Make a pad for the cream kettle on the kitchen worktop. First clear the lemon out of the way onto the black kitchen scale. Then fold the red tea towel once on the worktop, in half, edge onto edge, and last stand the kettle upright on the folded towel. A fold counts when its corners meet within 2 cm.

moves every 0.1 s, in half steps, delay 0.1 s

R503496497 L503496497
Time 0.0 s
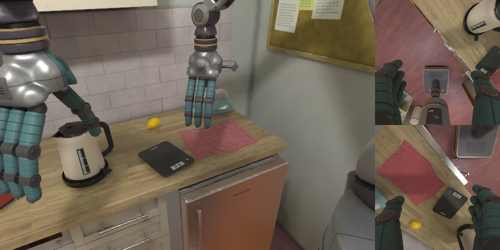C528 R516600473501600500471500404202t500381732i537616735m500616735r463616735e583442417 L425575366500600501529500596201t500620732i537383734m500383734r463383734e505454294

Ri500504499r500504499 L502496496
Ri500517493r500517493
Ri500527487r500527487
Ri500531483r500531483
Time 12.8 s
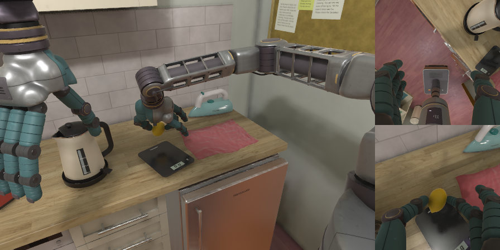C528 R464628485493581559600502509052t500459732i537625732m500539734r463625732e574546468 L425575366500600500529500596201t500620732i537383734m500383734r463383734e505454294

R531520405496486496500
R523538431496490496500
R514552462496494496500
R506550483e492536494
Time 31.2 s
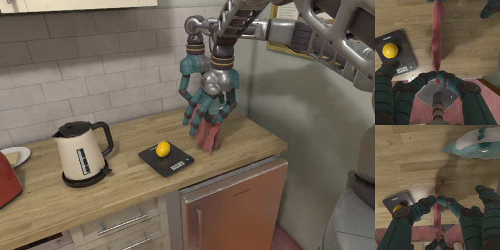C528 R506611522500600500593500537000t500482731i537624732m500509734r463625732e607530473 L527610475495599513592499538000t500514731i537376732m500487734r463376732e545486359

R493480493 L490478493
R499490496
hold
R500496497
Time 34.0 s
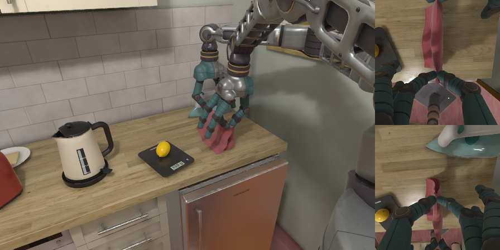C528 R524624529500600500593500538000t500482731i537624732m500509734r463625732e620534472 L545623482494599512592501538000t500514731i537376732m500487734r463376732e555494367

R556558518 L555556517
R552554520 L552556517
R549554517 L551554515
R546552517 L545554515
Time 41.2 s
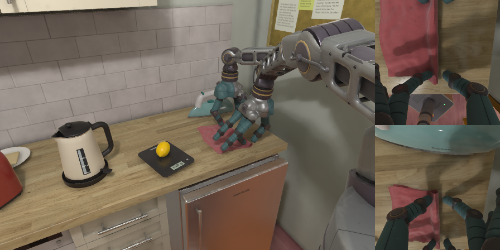C528 R548651539498600499593502538030t500469732i537664706m500528735r463664707e636548470 L570649493490599511592505538029t500530732i537336706m500472734r463336707e574524378

R500498497
Lt500501500
hold
hold
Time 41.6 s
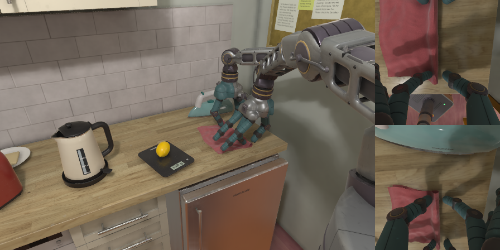C528 R548651539498600499593502538030t500469732i537664706m500528735r463664707e636548470 L570649493490599511592505538029t500530731i537336706m500472734r463336707e574524378

Lt500501501
R501498499
L500500494t500502501
R500500497 L500500494
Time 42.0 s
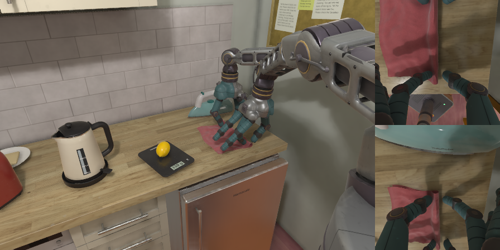C528 R548651539498600499593502538030t500469732i537664706m500528735r463664707e636548470 L570649493490599511592505538029t500530732i537336706m500472734r463336707e574524378

R502500496
hold
hold
Rt500505500m500495500 Lt500496500m500504500
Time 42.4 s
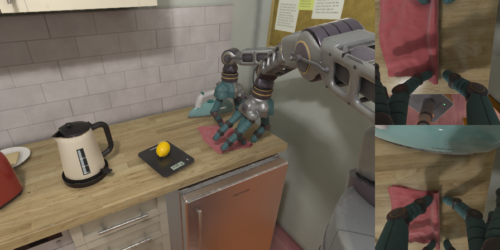C528 R548651539498600499593502538030t500469732i537664706m500527735r463664707e636548470 L570649493491599511592505538029t500530732i537336706m500472734r463336707e574524378

R500500497 Lt500495500
Rt500505500m500495500 Lm500505500
Rt500505500m500495500 Lt500495500m500505500
Rt500505500m500495500 Lt500495500m500504500
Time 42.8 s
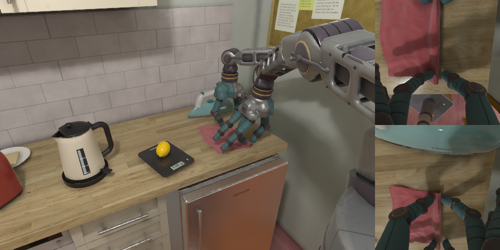C528 R548651539498600499593502538020t500474732i537664706m500523734r463664707e636548470 L570649493491599511592505538021t500526732i537336706m500477734r463336707e574524378

Rt500505500m500495500 Lt500495500m500505500
Rt500505500m500495500 L500498494t500495500m500505500
Rt500504500m500495500 Lt500495500m500505500
Rt500504500m500495500 Lt500495500m500505500
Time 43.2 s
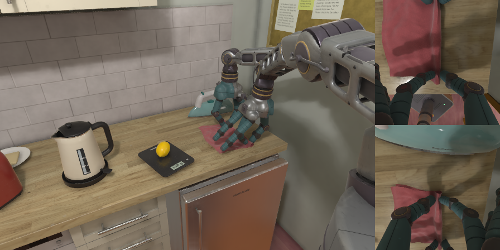C528 R548651539498600499593503538009t500480732i537664706m500517734r463664707e636549470 L570649493490599511592505538010t500521732i537336706m500482734r463336707e574524378

Rt500504500m500495500 Lt500495500m500505500
Rt500504500m500495500 Lt500495500m500505500
Rt500504500m500495500 L500500494t500495500m500505500
Rt500504500m500495500 Lt500495500m500505500
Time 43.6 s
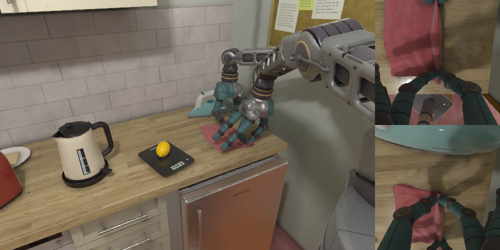C528 R548651539498600499593503538000t500484732i537664706m500512735r463664707e636549470 L570649493490599511592505538000t500516732i537336706m500488735r463336707e574524378

Rt500499500m500494500 L500500494t500495500m500506500
R503500497t500509496i500496504m500487494r500498502 Lt500495498i500501501m500508497
Rt500518492i500492507m500474487r500493506 L500500494t500486494i500507506m500522490r500505504
Rt500525488i500490508m500465480r500489509 Lt500477489i500510508m500534482r500510508
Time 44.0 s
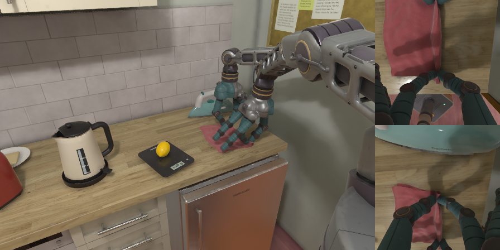C528 R548651539498600499593503538000t500483732i537662708m500511735r463663708e636548470 L570649493490599511592505538000t500515733i537336707m500488736r463336707e574524378

Ri500490508r500490508 Lt500475488i500510508m500538480r500510508
Ri500490508m500465481r500490508 Lt500475488i500510508r500510508
Rt500524489i500490507r500490507 Li500510507r500510507
Ri500489507r500489507 Li500511507r500511507
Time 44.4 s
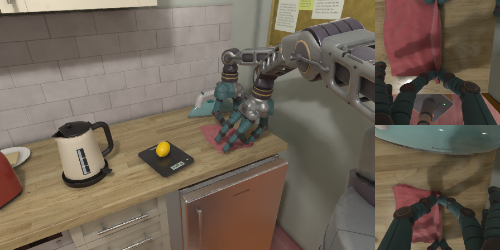C528 R548651539498600499593503538000t500484732i537650718m500511735r463650718e636549470 L570649493490599511592505538000t500515733i537349717m500488736r463349717e574524378

Ri500489507r500490507 Li500511507r500511507
Ri500489506r500489506 Li500511507r500511507
R502496496i500489506r500491505 L502498496i500511506r500511506
R502486496i500490505r500496502 L502488496i500510505r500510505
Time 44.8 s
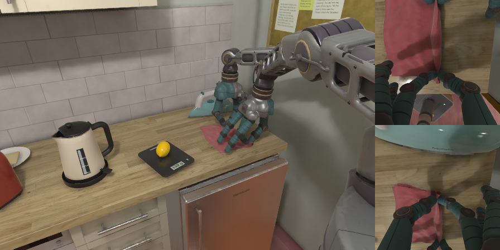C528 R548651539497600499593503538000t500484732i537635727m500511735r463636727e636549470 L570649493490599511592505538000t500515733i537363726m500488736r463363726e574524378

R502472496i500491504r500494503 L500474494500500500500i500508504r500508504
R501448499i500493503 L500450494501500499500i500508503r500508503
R503428497 L500426494t500477489i500506503m500535482r500506503
R502408496r500497501 L502406496501500499500t500480491i500504502m500530485r500505502
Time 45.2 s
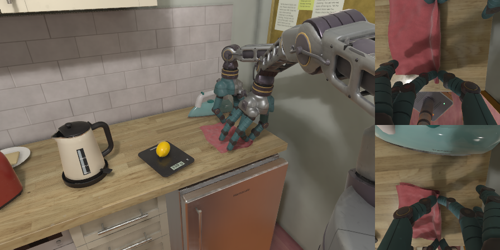C528 R548645539498600499593502538000t500484732i537625732m500511735r463629731e637546470 L569644493491599511592504538000t500515733i537375732m500488736r463374731e573520377

R499396496500500497500r500497501 L503396494500500497500t500483492i500502501m500527487
R499390496r500497501e482456504 L502392496500500497500t500480491m500530485r500501500
R497390497r500497501e483462502 L499392496499500496500t500478490m500533483r500499500
R502398496499498499500 L500400497t500476489i500499499m500536481
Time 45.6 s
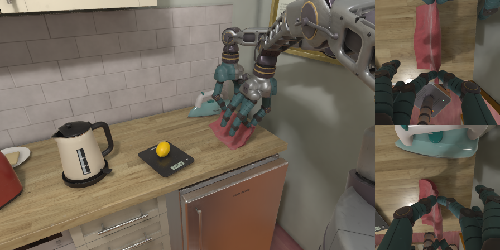C528 R548625539499600500593501537000t500484732i537624732m500511735r463625732e637534470 L570623493492599513592502538000t500515733i537377733m500488736r463377733e572506374

R501408499 L500408497500500497500t500475488m500538480
R502434496500500497500 L503436494
R500456497 L500458494
R500478497 L502480496499502499500
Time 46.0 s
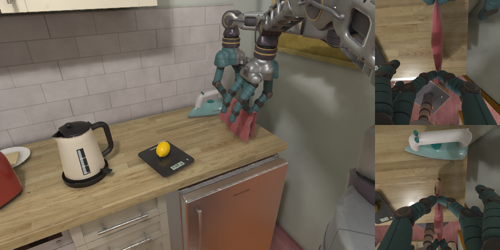C528 R548609539500600501593500538000t500484732i537624732m500511735r463624732e637525469 L570608493494599513592500538000t500515733i537376732m500488736r463376733e571497371

Lt500477489m500535482r500501500
Lt500482492i500503502m500528487r500503501
Lt500487495i500504502m500520491r500504501
Li500502501r500501500
